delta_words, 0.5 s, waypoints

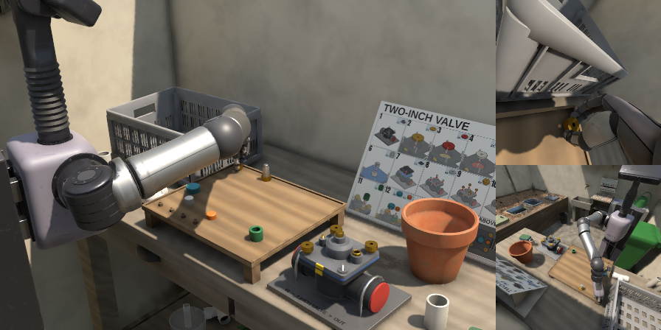R -55 693 1498, 0 100 0, 15 0 99, 19, tips 13 24 104, 20 56 105, 6 56 105, -8 34 48. Base. Camera 768, -2 42 91, 100 4 0

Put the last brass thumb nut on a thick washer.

R up 8 close 15t501513496i499494499m500493498r500501499 B500500500
